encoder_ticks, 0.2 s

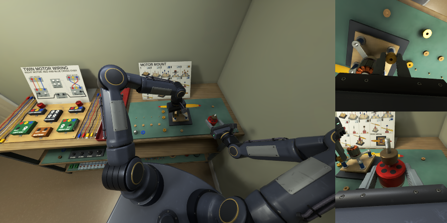R joints 19 42 11 130 -42 -53 -18, 504 -100 132, 78 57 -26, 59 -81 0, 57. L joints 14 46 37 96 -52 64 -94, 490 132 100, 0 0 -100, -63 78 0, 22. Torso joints 569. Base. Head 20 52. Camera 45 25 717, 58 21 -79, 35 -94 0
2269,2530,2169,3524,1572,1445,1846,57,2207,2569,2468,3135,1459,2773,974,22,569,0,0,2048,2278,2636

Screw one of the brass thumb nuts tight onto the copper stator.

2269,2530,2169,3524,1572,1444,1846,47,2241,2591,2521,3133,1421,2801,656,0,570,0,0,2048,2276,2635
